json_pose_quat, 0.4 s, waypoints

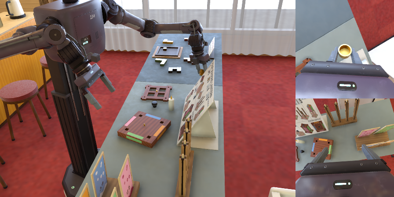R 421 -274 1154, 52 13 -85, 20 -98 -2, 110. L 538 475 934, 21 12 -97, 95 -28 17, 39. Base. Camera 1028 -928 1694, -45 71 -54, 86 50 -6
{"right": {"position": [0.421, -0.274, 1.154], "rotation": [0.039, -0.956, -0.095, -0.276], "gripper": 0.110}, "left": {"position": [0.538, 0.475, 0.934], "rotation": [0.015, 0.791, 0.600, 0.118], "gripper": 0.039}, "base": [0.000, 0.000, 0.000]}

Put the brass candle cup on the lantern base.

{"right": {"position": [0.420, -0.274, 1.155]}, "left": {"position": [0.489, 0.344, 0.971], "rotation": [-0.035, 0.878, 0.431, 0.206], "gripper": 0.029}}
